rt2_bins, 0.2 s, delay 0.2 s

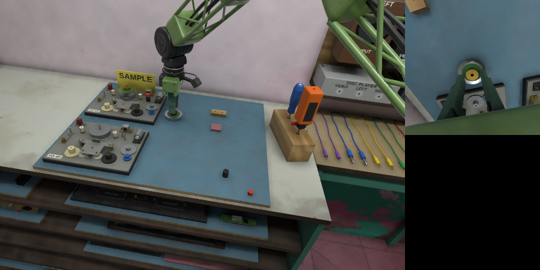R 1035 8 40, 0 0 -100, -69 73 0, 32. Base. Camera 386 444 556, 58 -52 -62, -62 -78 8

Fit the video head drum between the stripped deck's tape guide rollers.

0 128 128 123 128 128 128 167 128 128 128
